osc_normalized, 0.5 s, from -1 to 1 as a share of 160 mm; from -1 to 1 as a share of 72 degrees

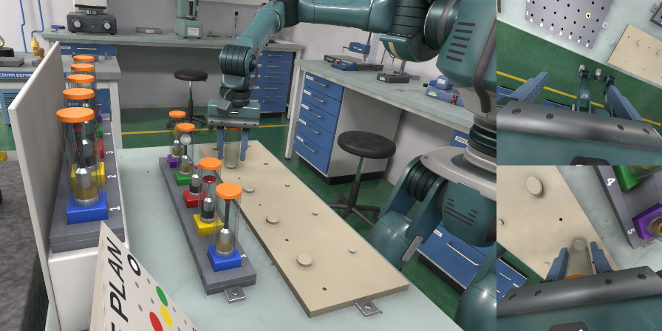R 428 -336 896, -1 0 -100, 86 -50 -1, 40. L 371 250 1159, 0 0 -100, 0 -100 0, 110. Base. Camera 794 304 1213, -49 -76 -42, -86 51 8

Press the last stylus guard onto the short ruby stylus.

[0.011, 0.013, 0.105, 0.000, 0.000, 0.000, 0.46, 0.000, 0.000, 0.000, 0.000, 0.000, 0.000, -1.00, 0.000, 0.000, 0.000]
